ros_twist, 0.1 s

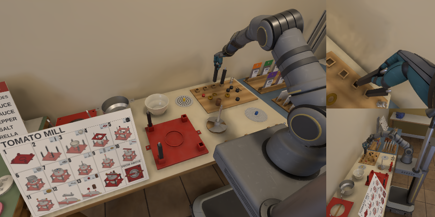R 650 -118 944, 0 0 -100, 100 0 0, 5, tips 12 26 105, 13 49 105, 5 37 55. Base. Camera -64 422 1409, 71 -18 -68, -31 -95 -6

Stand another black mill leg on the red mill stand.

twist: {linear: {x: -0.128, y: 0.190, z: -0.002}, angular: {x: 0.00, y: 0.00, z: 0.00}}
gripper: {position: 0.000}
thumb: {thumb_x: 0.000, thumb_y: 0.000, thumb_z: 0.000}
index: {index_x: 0.000, index_y: 0.000, index_z: 0.000}
middle: {middle_x: 0.000, middle_y: 0.000, middle_z: 0.000}
cmd_vel: {linear: {x: 0.000, y: 0.000}, angular: {z: 0.00}}
